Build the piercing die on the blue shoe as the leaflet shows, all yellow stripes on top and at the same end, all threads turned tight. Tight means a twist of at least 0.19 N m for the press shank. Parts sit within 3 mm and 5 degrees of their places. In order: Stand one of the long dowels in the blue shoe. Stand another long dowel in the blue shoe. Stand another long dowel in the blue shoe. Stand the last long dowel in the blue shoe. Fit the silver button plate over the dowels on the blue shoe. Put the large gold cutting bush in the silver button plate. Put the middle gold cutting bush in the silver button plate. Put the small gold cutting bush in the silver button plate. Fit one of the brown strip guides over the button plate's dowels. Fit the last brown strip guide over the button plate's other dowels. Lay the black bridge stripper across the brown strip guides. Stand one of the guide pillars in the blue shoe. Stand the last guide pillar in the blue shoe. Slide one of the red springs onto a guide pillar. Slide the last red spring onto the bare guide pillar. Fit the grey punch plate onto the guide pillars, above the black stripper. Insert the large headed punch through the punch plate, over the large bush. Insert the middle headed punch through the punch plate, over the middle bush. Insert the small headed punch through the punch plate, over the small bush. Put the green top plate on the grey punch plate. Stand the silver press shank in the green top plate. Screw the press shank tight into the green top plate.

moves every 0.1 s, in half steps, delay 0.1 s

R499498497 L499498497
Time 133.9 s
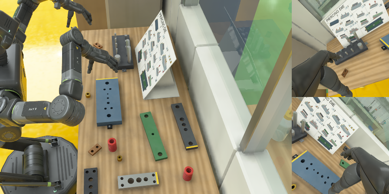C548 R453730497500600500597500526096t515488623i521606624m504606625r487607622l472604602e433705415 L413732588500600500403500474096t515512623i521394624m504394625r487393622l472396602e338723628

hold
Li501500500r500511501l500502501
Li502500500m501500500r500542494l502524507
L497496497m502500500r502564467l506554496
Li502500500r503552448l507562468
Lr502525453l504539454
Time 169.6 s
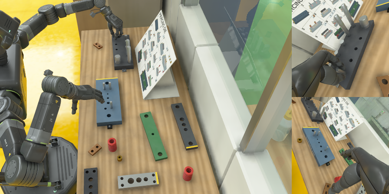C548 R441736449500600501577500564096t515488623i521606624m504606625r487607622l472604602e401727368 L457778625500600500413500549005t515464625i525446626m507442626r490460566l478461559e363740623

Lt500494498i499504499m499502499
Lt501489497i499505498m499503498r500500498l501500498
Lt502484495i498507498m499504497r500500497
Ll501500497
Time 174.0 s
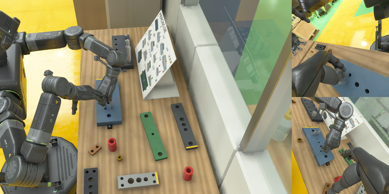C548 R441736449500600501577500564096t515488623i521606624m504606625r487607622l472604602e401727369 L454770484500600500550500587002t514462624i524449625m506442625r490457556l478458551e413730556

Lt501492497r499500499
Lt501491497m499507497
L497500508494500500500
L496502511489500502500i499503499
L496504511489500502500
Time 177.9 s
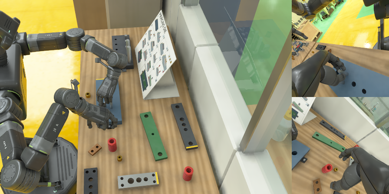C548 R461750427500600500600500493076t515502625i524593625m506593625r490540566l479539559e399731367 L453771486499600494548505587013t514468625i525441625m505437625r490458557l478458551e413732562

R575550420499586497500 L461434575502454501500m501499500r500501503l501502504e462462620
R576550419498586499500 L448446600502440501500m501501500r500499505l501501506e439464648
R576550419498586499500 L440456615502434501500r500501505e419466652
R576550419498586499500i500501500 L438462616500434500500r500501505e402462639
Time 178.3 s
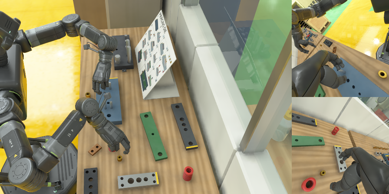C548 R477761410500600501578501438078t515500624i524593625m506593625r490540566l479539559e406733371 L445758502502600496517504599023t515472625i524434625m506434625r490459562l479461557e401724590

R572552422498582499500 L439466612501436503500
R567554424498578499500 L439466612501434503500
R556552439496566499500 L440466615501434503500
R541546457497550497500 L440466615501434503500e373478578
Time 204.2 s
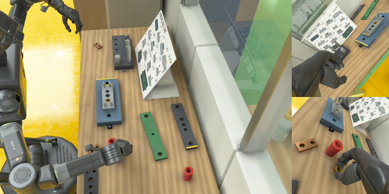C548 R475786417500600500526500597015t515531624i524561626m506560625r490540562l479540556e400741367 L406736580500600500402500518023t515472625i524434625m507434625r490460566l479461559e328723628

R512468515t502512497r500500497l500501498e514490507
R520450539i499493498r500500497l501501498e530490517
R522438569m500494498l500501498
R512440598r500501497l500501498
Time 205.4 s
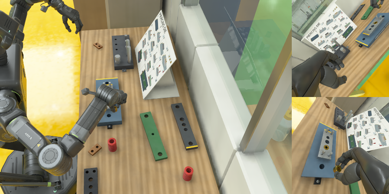C548 R466764473500600499526501597014t515531624i524561626m506559625r490543556l478542551e422736384 L406736580500600500402500518023t515472625i524434625m507434625r490460566l479461559e328724628

R452490629e554486576
R459508609e543492570
R467534582
R480546544
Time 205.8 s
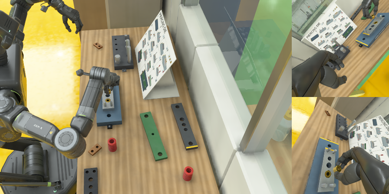C548 R457765499500600499526501597014t515531624i524561625m505559625r490543556l478542551e434734402 L406736580500600500402500518023t515472625i524434625m507434625r490460566l479461559e328723628

R490546518
R497530503
R499514497
hold
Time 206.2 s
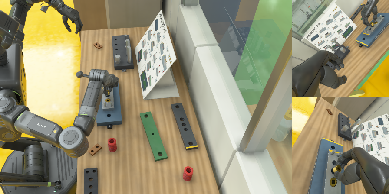C548 R456772502500600500526500597014t515531624i524561625m505559625r490543556l478542551e435737404 L406736580500600500402500518023t515472625i524434625m507434625r490460566l479461559e328724628

R499498497
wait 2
Rt501514496
hold
R498498495
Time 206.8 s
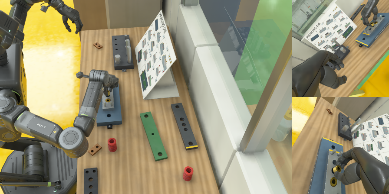C548 R456772502500600500526500597014t515531624i524561625m505559625r490543556l478542551e435738403 L406736580500600500402500518023t515472625i524434625m507434625r490460566l479461559e328724628

hold
hold
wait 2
R498498499502502501500
R496500499504502501500
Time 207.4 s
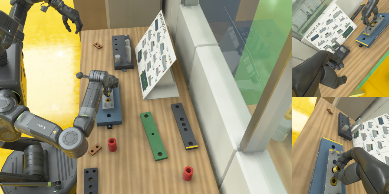C548 R456772502500600500526500597014t515531624i524561625m505559625r490543556l478542551e435738403 L406736580500600500402500518023t515472625i524434625m507434625r490460566l479461559e328724628

R497502497504500501500
R497502497
R498504499
R498508499
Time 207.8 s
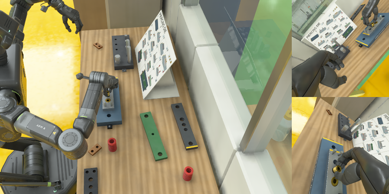C548 R455773502499600502526498596014t515531624i524561625m505559625r490543556l478542551e434739402 L406736580500600500402500518023t515472625i524434625m507434625r490460566l479461559e328724628

R498510499
R499508497
R499504497
hold
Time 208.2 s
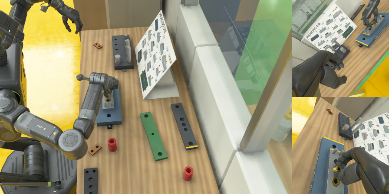C548 R455775502499600502526499597014t515531624i524561625m505559625r490543556l478542551e434740402 L406736580500600500402500518023t515472625i524434625m507434625r490460566l479461559e328724628

hold
R498498499500498500500t500511497i499494498m500496498
R499498497500496500500t500504499i500498499m500499499
R499498497500498500500t500499500i500501500m500501500
R499496497501502498500t501498500i500501500m500501500
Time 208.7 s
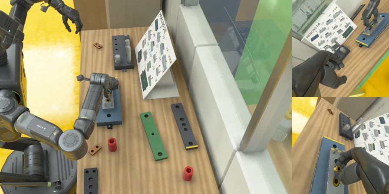C548 R456775502499600502525499597016t514530624i524562625m505561625r490543556l478542551e434740402 L406736580500600500402500518023t515472625i524434625m507434625r490460566l479461559e328724628

R496496499501504498500t501498500i500502500m500502500
R497490497t500498500i500502500m500502500
R498472495500502500500t500495500i500506500m500507500r500499501l500499501
R501452485500506500500t500490500i500511500m500512500r500499502l501497503
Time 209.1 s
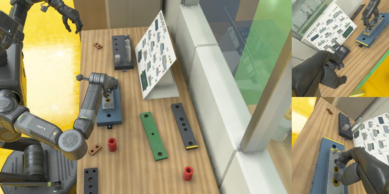C548 R455773501500600502527498596022t515527624i524565625m505564625r490543556l478542551e434739402 L406736580500600500402500518023t515472625i524434625m507434625r490460566l479461559e328724628

R503444455500514500500t500492500r500498506l500499504e482470468
R507448415500524500500m501507500r500499504l500499503e460474433
R508468382500532500500r500498506l500500506e439488408
R510490364500536500500r500499505e423500401
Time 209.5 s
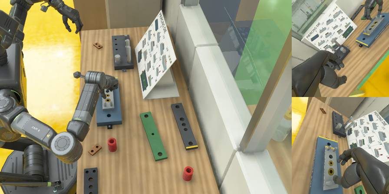C548 R457764487500600502541498591040t515520624i524574625m506574625r490541561l478540555e427734391 L406736580500600500402500518023t515472625i524434625m507434625r490460566l479461559e328724628

R510504357499538502500r500499505e407504397
R510510357499538502500r500500502
R511512362498538499500r500500501
R511514360498538499500
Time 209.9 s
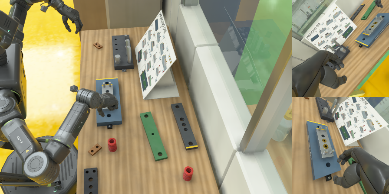C548 R459766458501600502564498577040t515519624i524574625m506575625r490540566l478540559e407735371 L406736580500600500402500518023t515472625i524434625m507434625r490460566l479461559e328723628

R511512362499538502500
R511512360499538502500
R513512362498538499500
R511512360498538499500
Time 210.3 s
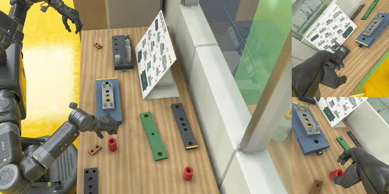C548 R462768429501600502582498557040t515519624i524574625m506575625r490540566l478540559e386735361 L406736580500600500402500518023t515472625i524434625m507434625r490460566l479461559e328723628

R511512362497536501500e424498480
R512512358497538501500e433500487
R513512362500538500500e444504491
R513514360500538500500
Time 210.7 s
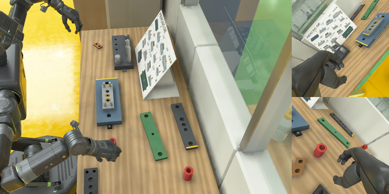C548 R464771400500600501594499533040t515519624i524574625m506575625r490540566l478540559e372735358 L406736580500600500402500518023t515472625i524434625m507434625r490460566l479461559e328724628

R513514362498538499500
R511518366497538501500
R510520389497532501500
R509524414498524499500
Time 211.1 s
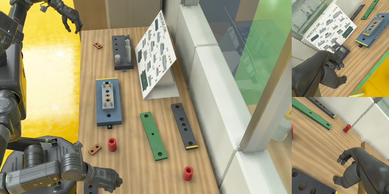C548 R466775374500600501600500508040t515519624i524574625m506575625r490540566l478540559e366734357 L406736579500600500402500518023t515472625i524434625m507434625r490460566l479461559e328723628

R506528447498516499500
R503528473498510499500
R501520492
hold
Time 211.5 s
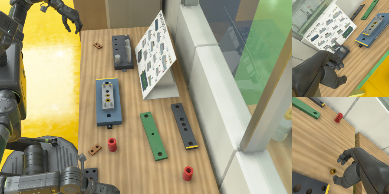C548 R467781366500600500600500500040t515519624i524574625m506575625r490540566l478540559e365734357 L406736579500600500402500518023t515472625i524434625m507434625r490460566l479461559e328723628

hold
hold
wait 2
R502498505
hold
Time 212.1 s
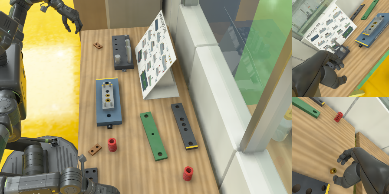C548 R467781366501600500600499500040t515519624i524574625m506575625r490540566l478540559e365734357 L406736579500600500402500518023t515472625i524434625m507434625r490460566l479461559e328723628

R502498505
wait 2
R499498502
R497502501t500505500i500496500m500496500
R495512502i500495500m500495500
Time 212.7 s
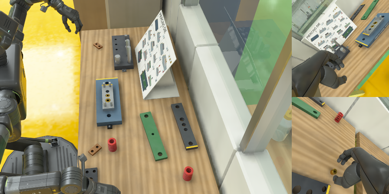C548 R467781366501600500600499500040t515519624i524574625m506575625r490540566l478540559e365734357 L406736579500600500402500518023t515472625i524434625m507434625r490460566l479461559e328723628

R493522502499500502500t500505500
R495526502t500504500i500495500m500495500e498506499
R499520504t500504500i500495500m500495500
R501510503t500504500i500495500m500495500
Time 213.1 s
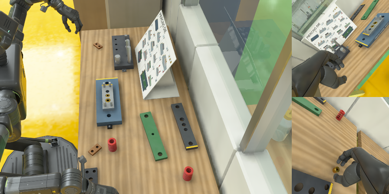C548 R466785366500600500600500500028t515525624i524568625m506568625r490540566l478540559e365734357 L406736579500600500402500518023t515472625i524434625m507434625r490460566l479461559e328723628

Rt500504500i500495500m500495500
Rt500504500i500495500m500495500
R499498502t500504500i500495500m500495500
Rt500504500i500495500m500495500
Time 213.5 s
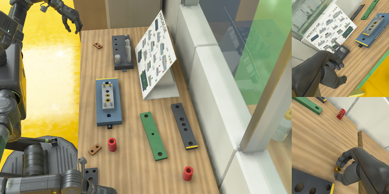C548 R466786367500600500600500500017t515530624i524562625m506562625r490540566l478540559e365734357 L406736579500600500402500518023t515472625i524434625m507434625r490460566l479461559e328723628

Rt500505500i500495500m500495500
Rt500501500i499494500m500495500
Rt500505499i499498499m500498499
Rt501511497i499496498m500497498r500500498l501500498
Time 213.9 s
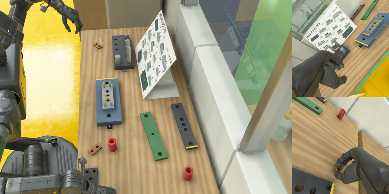C548 R466786367500600500600500500012t515531625i524558626m507558626r490540566l478540559e365734357 L406736579500600500402500518023t515472625i524434625m507434625r490460566l479461559e328723628

Rt502517494i499495497m499495496r500500497
Rl501500497
Rt501515495i498492497m499492497r500500497
R499496502t501513496r500500497l500500498
